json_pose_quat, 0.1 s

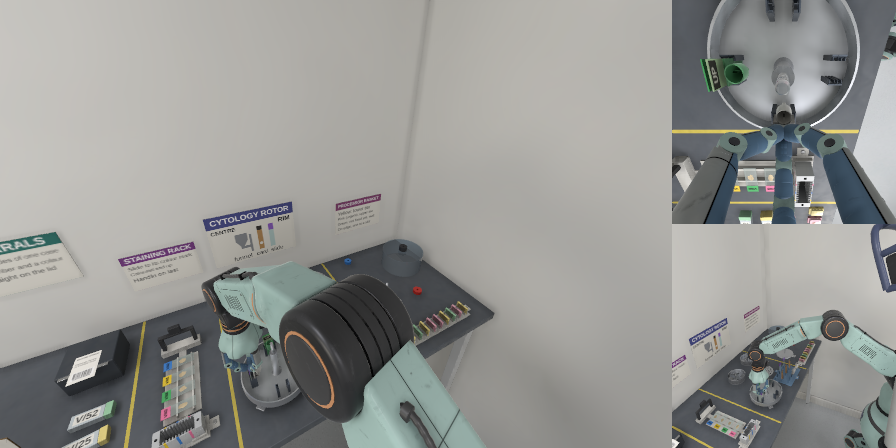R 461 386 100, 0 0 -100, -99 12 0, 0, tips 0 -8 146, 6 3 147, -8 5 146. Base. Head -5 30. Camera 64 202 720, 87 -8 -49, -9 -100 0
{"arm": {"position": [0.461, 0.386, 0.100], "rotation": [0.001, -0.662, 0.749, -0.001], "gripper": 0.000, "thumb": [0.000, -0.008, 0.146], "index": [0.006, 0.003, 0.147], "middle": [-0.008, 0.005, 0.146]}, "base": [0.000, 0.000, 0.000], "head": [-0.088, 0.517]}

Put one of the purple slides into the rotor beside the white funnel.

{"arm": {"position": [0.461, 0.387, 0.101], "gripper": 0.012, "thumb": [0.000, -0.017, 0.146], "index": [0.014, 0.008, 0.146], "middle": [-0.014, 0.008, 0.146]}}
